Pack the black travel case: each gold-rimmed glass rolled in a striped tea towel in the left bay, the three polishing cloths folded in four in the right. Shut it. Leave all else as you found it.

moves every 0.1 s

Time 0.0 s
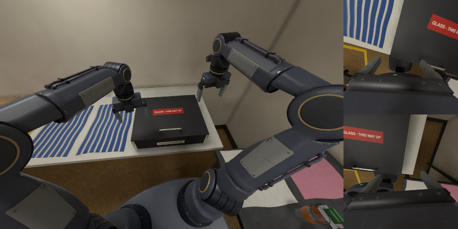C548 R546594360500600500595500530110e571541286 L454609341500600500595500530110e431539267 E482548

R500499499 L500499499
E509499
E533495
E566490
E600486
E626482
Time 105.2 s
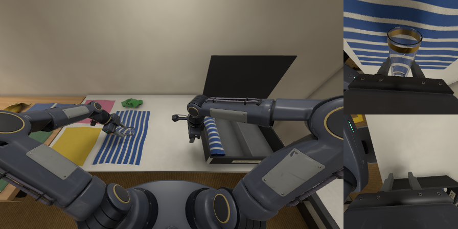C549 R525637328500600500501500600041e580544283 L424659351540591501503498600053e396560287 E500549

L500515496
L500516498
L501516499
L500515499
L500511499
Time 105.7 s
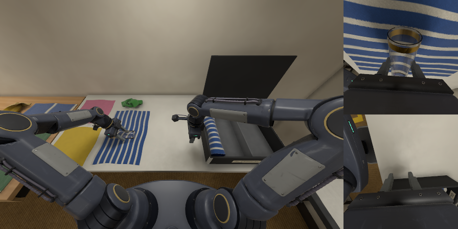C549 R525637328500600500501500600041e580544283 L424668350543591499501500600053e394565291 E500549

L501506499
L501502499
L501500500500499500500
hold
hold
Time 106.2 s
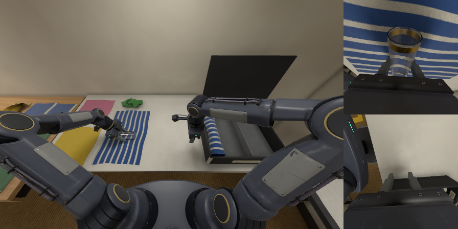C549 R525637328500600500501500600041e580544283 L424671350542591500500500600053e393566292 E500549

hold
hold
hold
L501499499
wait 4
L501500499500500500503
hold
L500499499500500500510
hold
hold
hold
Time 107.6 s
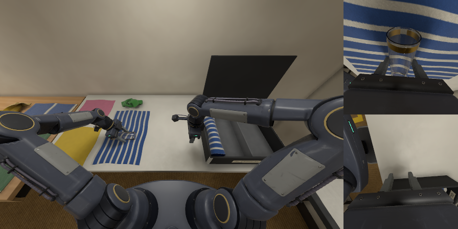C549 R525637328500600500501500600041e580544283 L424671350543590500500500600063e393566292 E500549

L501499499500500500507
hold
hold
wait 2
L498495500
L495489499
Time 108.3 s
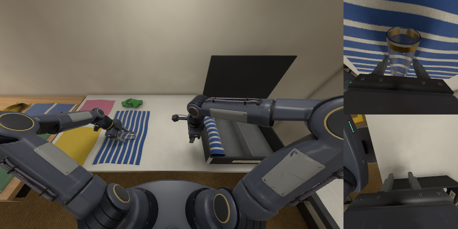C549 R525637328500600500501500600041e580544283 L423670350543590500500500600070e393566291 E500549

L491479499e500492489
L488472498501500501497e502489486
L484472494500500503500
L481476488500500505500
L477484479500500509500
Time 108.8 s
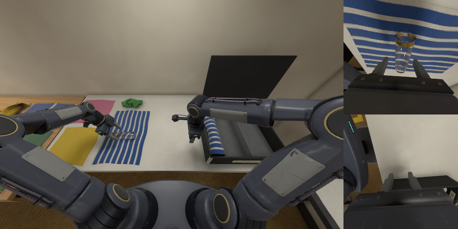C549 R525637328500600500501500600041e580544283 L415658347538593500500500600067e396559284 E500549

L475491470500500513500
L474495465500500516497
L473497464500500517500
L473497464499500517497
L476497468499500515500
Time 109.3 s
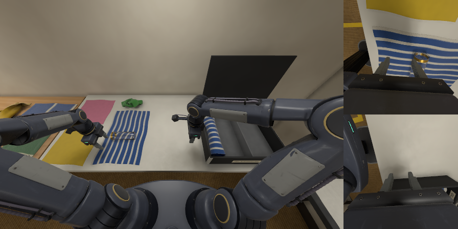C549 R525637328500600500501500600041e580544284 L401656329510600500500500600061e405547271 E500549

L482498475500500512497
L488498483500500508500
L494499492500500504497
hold
L501500499500500500497
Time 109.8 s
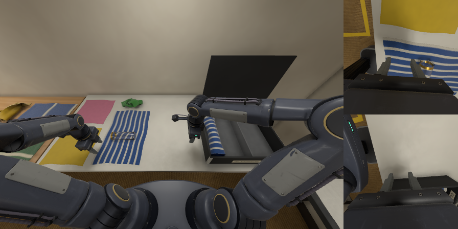C549 R525637328500600500501500600041e580544284 L396655324500600501500499600055e409544267 E500549

L501499499
L501499499500501500497
hold
L502499499500500500497 B500501500
B500502500
